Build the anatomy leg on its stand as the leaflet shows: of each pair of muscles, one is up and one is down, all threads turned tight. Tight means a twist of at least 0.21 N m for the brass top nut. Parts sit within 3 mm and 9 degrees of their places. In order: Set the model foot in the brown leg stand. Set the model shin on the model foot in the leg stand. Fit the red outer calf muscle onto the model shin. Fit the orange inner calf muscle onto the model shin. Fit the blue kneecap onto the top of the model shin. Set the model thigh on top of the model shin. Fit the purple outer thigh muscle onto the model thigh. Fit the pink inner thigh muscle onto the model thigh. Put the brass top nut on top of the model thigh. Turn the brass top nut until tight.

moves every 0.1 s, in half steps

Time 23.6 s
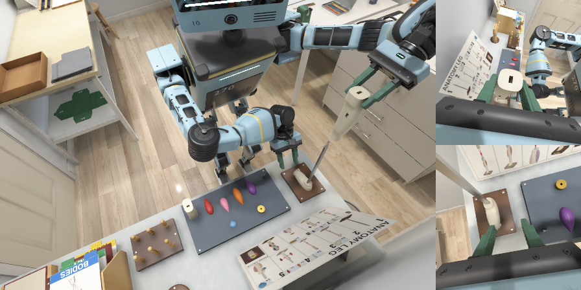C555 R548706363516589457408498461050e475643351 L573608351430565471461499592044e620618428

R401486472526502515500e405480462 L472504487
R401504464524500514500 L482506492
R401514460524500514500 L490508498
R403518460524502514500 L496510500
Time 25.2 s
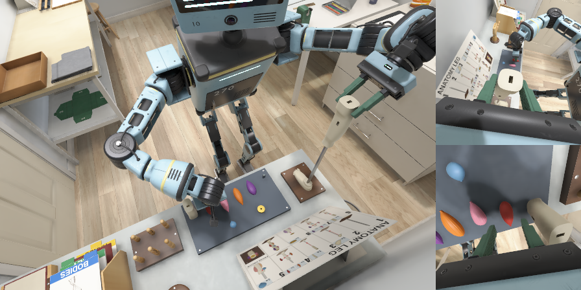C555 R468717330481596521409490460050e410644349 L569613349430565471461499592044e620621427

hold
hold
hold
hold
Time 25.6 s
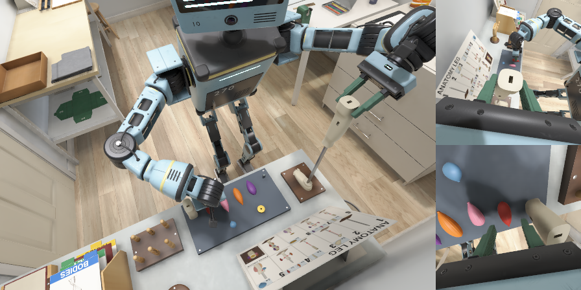C555 R468717330480596520409490460050e410645349 L569614349430565471461499592044e620621427

R500522500 L500510502
R502542500 L500526502
R500546502 L500544500
R500536500 L498556500
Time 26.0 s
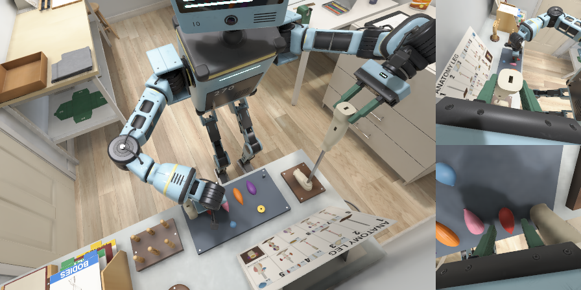C555 R468725330480596520409490460050e411648349 L569621349430565471460499592044e622625428

R500522500 L500574502
R500512500500500500460 L500588502e520544518
R500506500500500500460 L500596502e518546518
R500504500500500500460 L500596502e516548520
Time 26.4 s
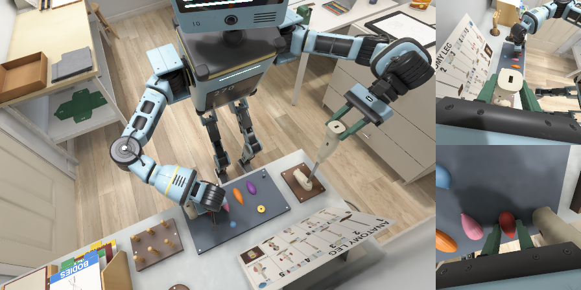C555 R468727330480596520409490460028e412649348 L569640349430565470460499592044e626634432

R500502500500500500470 L500598502
L500598500
L500596500
L500598500
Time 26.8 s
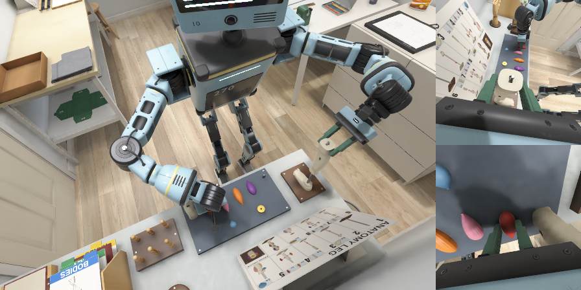C555 R468727330480596520409490460027e412649348 L569661349430565470461499592044e628645436

L500596500
L500594500
L500574500e500526508
L500552500
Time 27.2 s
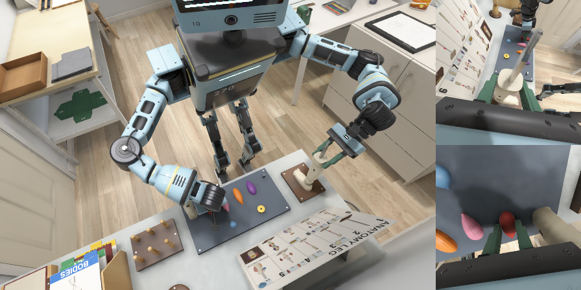C555 R468727330480596520409490460027e412649348 L569678349430565470460499592044e628654438

L500530500
L500518500
L500506500
hold
hold
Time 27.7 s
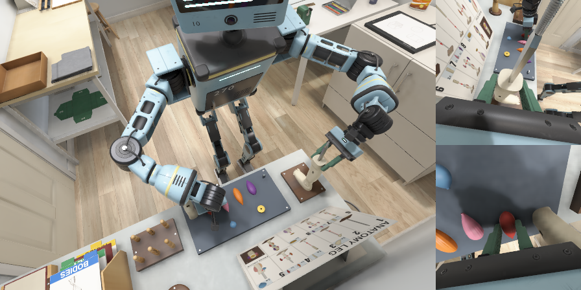C555 R468727330480596520409490460027e412649348 L569682349430565470460499592044e628655439

R500480500 L500502500502500500518
R504458502498498498500
R522454502494492490500
R538466505492484480500 L498498500
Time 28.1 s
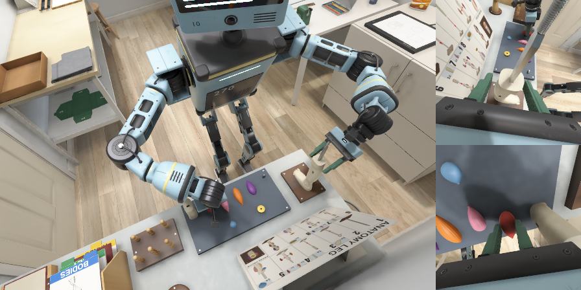C555 R469722330481596519409491459027e410647349 L569683349430565471460498592062e628655439

R550480505491480474500 L500498500500500500500
R554488507491478472500 L504498500
R554490507491478472500 L520494508
R554490507489480472500e490500504 L536488517
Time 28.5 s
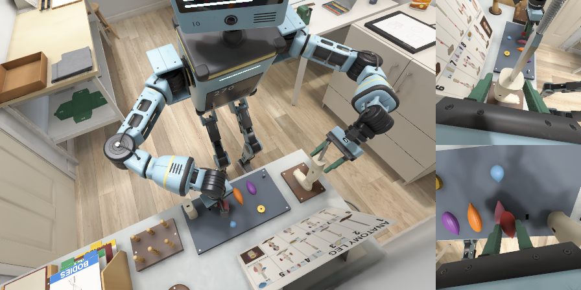C555 R480718332498599511416504445027e409647349 L570682349430565471460498592062e628655439

R556488509489480470500e490500504 L546486521
R556488509489478470500e496502502 L546486523502496500500
R554488507489478472500 L539492527508488496500
R554488509491478472500 L529500533516478492500
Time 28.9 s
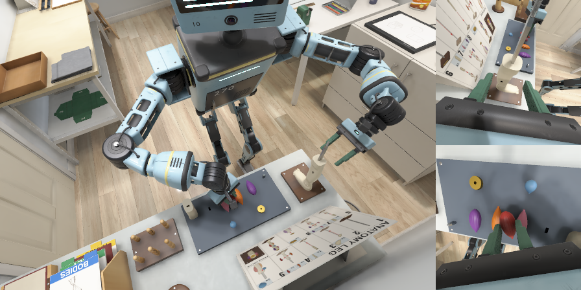C555 R493715334521598503430517430027e408647350 L580679355432566470457497590062e632653446

R554488509491480472500 L521504534520472492500
R554488509489480472500 L517506534520470492500
R554486511489478470500 L515506532520472492500
R554486511489478470500 L515508532520472492500
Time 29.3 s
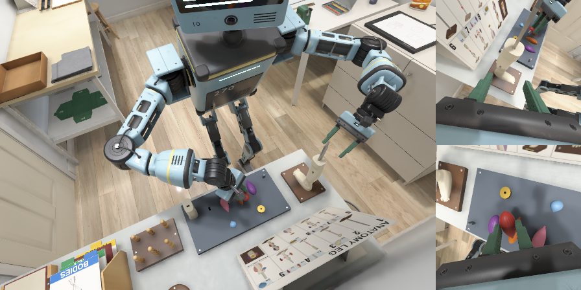C555 R505712336541591501447524419027e407650350 L584681362443575467438487577062e635649454

R552486509489480472500 L515508532520470492500
R552486511491480472500 L515508534520472492500
R554486511491478472500e510512498 L515508534522472492500
R554486511489478472500 L515506534520470490500
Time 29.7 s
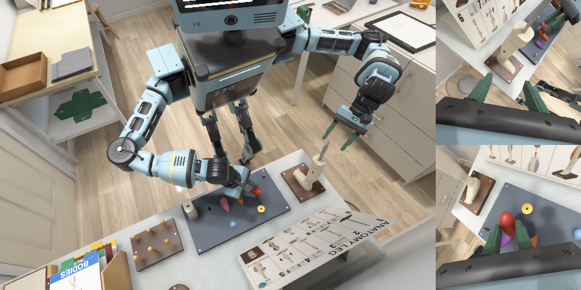C555 R517709339559580502467527410027e409653350 L587682369455583468422480559062e637646459

R552484511489480470500 L513506534520472490500
R552484511489480470500 L515506534520472492500
R552484511489478472500 L515506534520472492500
R552484513489478472500 L515506536520470492500
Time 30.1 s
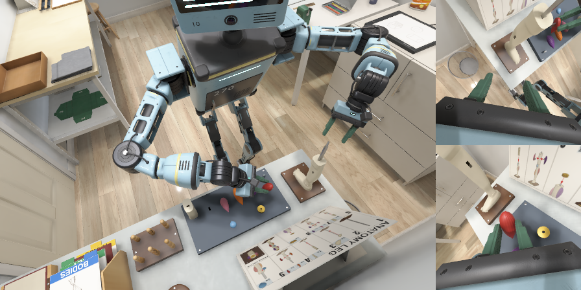C555 R528706341575566507488524404027e412658350 L591684377467590473410479538062e637643463

R552486513491480472500 L515506536520470492500e502482510
R552484513491480472500 L513506536522472492500
R550484513489478472500 L513506536522472492500
R548484513489478470500 L515506536520472492500
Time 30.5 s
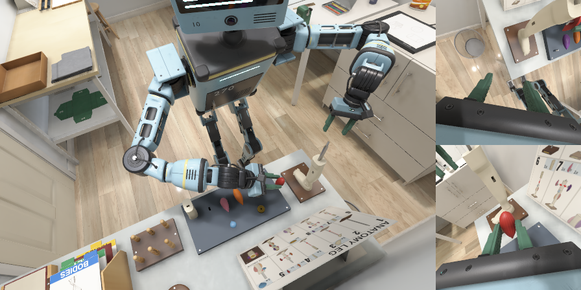C555 R540702344585550515508517402027e417666351 L594685385478596481403480513062e638640465

R550484515489478470500 L513506536520472490500
R550484515489480472500 L513506538520472490500
R548484515489480472500 L513506538520472492500
R544484513489480472500 L513504534520472492500
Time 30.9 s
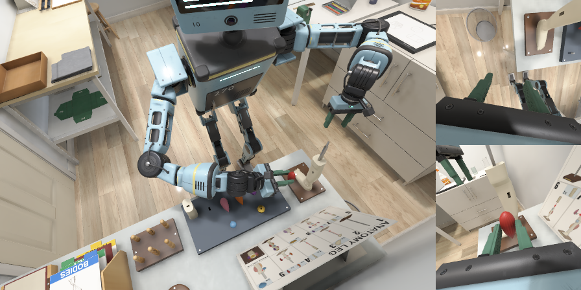C555 R550698347591532526526506403027e425678354 L597686393487599492402486490062e638639466

R528490509492488482500 L508502520512482496500
R510496502498496494500 L502500506
R500500500 L500500502502500500500
hold
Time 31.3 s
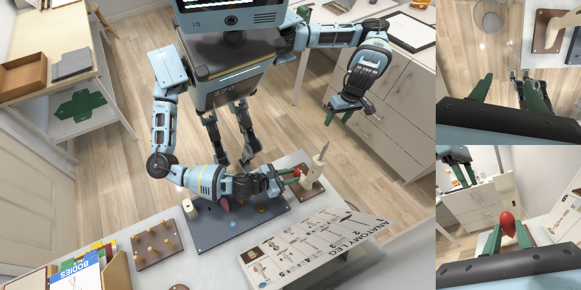C555 R554697348592525530531501405027e430683356 L598686396489599497402489481062e638639466

hold
R514494492
R526488485
R530486485498500500500
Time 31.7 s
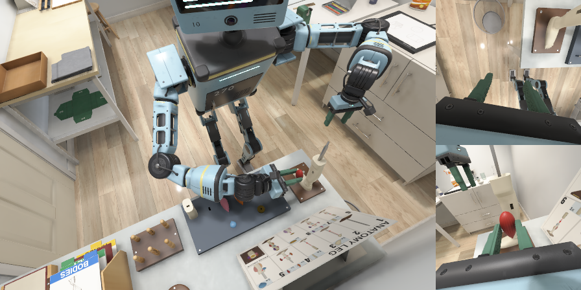C555 R557696347592525531531501405027e433682355 L598686396489599497402489481062e638639466

R528488487
R522492492
R516496498
R514498500
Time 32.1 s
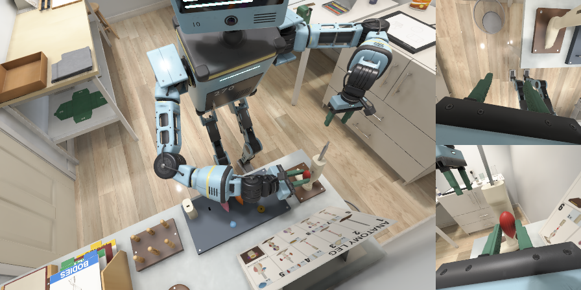C555 R561694345592526530531500405027e438681354 L598686396489599497402489481062e638639466

R514498504
R514500506
R514500506
R512500504
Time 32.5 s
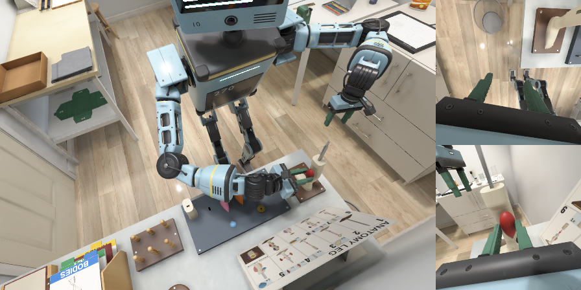C555 R565694346592526530531500405027e441681354 L598686396489599497402489481062e638639466

R510502504
R508502504
R508500504
hold
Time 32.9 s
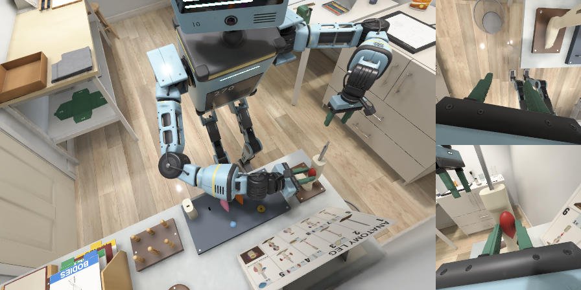C555 R566694347592526530531500405027e442681354 L598686396489599497402489481062e638639466

hold
R502500500
R502500500500500502518
hold
R502500500500500500500
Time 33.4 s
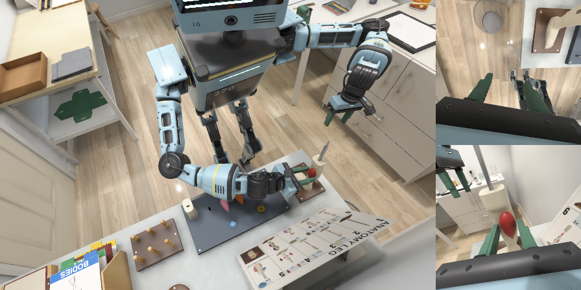C555 R567694347592526530531500405043e442680354 L598686396489599497402489481062e638639466

R500500500
R494500498
R478500490
R460500481500500502500
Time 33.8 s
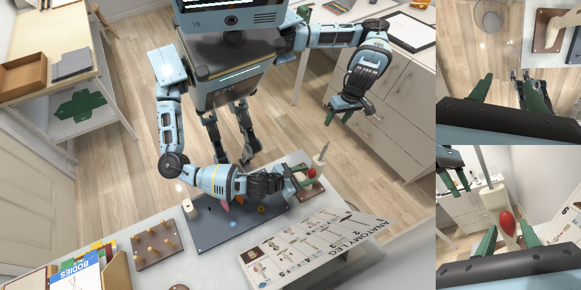C555 R566694346592526530531500405045e441681354 L598686396489599497402489481062e638639466

R448500477504506508500
R442502475508512516500e444462485
R444502477512516524500
R450500477513518528500 L494502502500500500487
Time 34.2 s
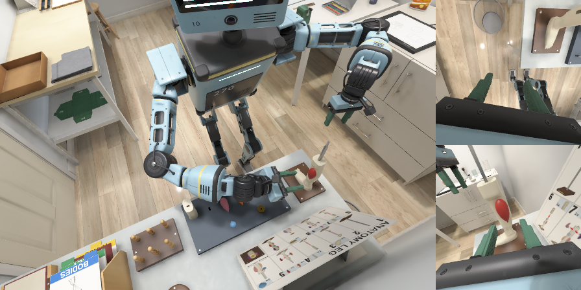C555 R553694341590535525523508403045e430673351 L598686396489599497402489481062e638639466

R452502479513518528500 L460514505502498498500
R452502479511520528500 L422526510504496498500
R450502479513520530500 L404532512504494498500
R450500479513520530500 L404530512504494498500e485506438
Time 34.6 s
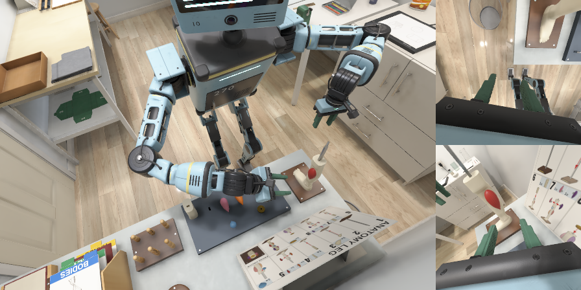C555 R542695336584552516506521402045e422661348 L584691398491600499403491478049e637641458

R450500479513520530500 L404530506504494500500e479506428
R450502481513520528500 L404530500504494500500e472512417
R450502481513518528500 L404532490504494498500e462516407
R448500481513518530500 L404532482504494498500e454520405
